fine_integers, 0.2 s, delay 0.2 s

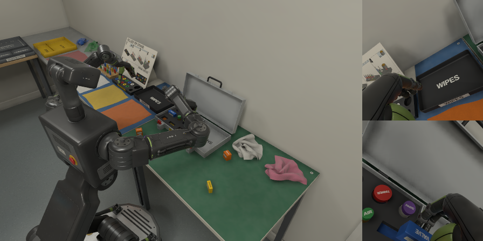R 577 -109 111, -1 -2 -100, 97 -25 -1, 17, tips 15 31 124, 24 63 126, 6 63 125, -10 43 56, -22 42 51. L 514 302 246, 0 0 -100, -100 0 0, 96, tips 15 12 123, 21 -106 124, 4 -106 125, -13 -107 122, -28 -104 102. Base. Camera -298 -767 937, 61 49 -62, 61 -79 -2
57696,-10856,11104,24799,19187,-316,1732,1523,3062,12423,2426,6268,12566,639,6319,12548,-1012,4252,5567,-2189,4192,5081,51426,30163,24586,22203,-22197,-14,9600,1501,1196,12309,2112,-10563,12425,401,-10617,12531,-1257,-10692,12154,-2816,-10435,10223,0,0,0

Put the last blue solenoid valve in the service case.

59107,-8549,6505,24440,19572,-190,272,1626,4362,12123,2226,5469,12366,606,5702,12328,-1024,4278,5536,-2136,4147,5120,51421,30152,24588,22210,-22208,-20,9600,1499,1195,12310,2112,-10563,12425,401,-10617,12531,-1257,-10692,12153,-2817,-10435,10223,-17,-12,0
